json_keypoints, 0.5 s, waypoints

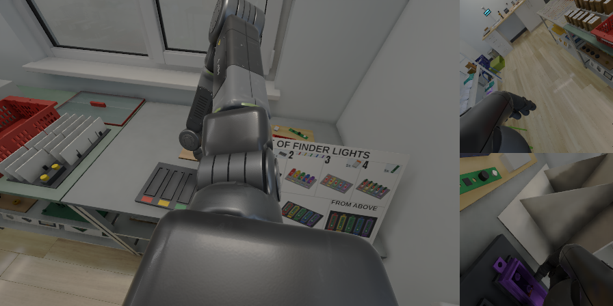R 79 -410 35, 3 37 -93, -100 7 0, 21, tips 15 22 124, 15 71 125, 6 45 63, -10 43 56, -22 42 51. L 517 139 524, 0 0 -100, -100 0 0, 96, tips 15 12 123, 21 -106 124, 4 -106 125, -13 -107 122, -28 -104 102. Base. Head -81 47. Camera 23 -81 602, 7 -67 -74, -99 -15 4
{"right": {"points": [75.9, -454.7, 146.6, 99.6, -411.4, 35.3, 58.5, -408.5, 35.4], "thumb": [15.5, 21.9, 124.3], "index": [15.2, 71.3, 125.1], "middle": [6.2, 44.8, 62.8], "ring": [-10.0, 43.0, 55.8], "little": [-22.0, 41.9, 50.6]}, "left": {"points": [517.4, 138.9, 643.9, 459.2, 139.2, 524.0, 575.2, 139.1, 523.9], "thumb": [15.1, 12.0, 123.1], "index": [21.1, -105.7, 124.2], "middle": [4.0, -106.2, 125.3], "ring": [-12.5, -106.9, 121.5], "little": [-28.1, -104.4, 102.2]}, "base": [0.0, 0.0, 0.000], "head": [-1.420, 0.819]}

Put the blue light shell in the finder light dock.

{"right": {"points": [75.9, -454.5, 146.6, 102.5, -411.4, 35.3, 55.6, -408.1, 35.3], "thumb": [15.5, 17.7, 124.3], "index": [15.1, 75.5, 125.1], "middle": [6.2, 43.8, 68.8], "ring": [-10.0, 41.5, 58.8], "little": [-21.5, 39.3, 54.7]}, "left": {"points": [517.5, 138.9, 644.0, 459.3, 139.1, 524.1, 575.3, 139.0, 523.9]}, "base": [0.1, 0.1, 0.000]}
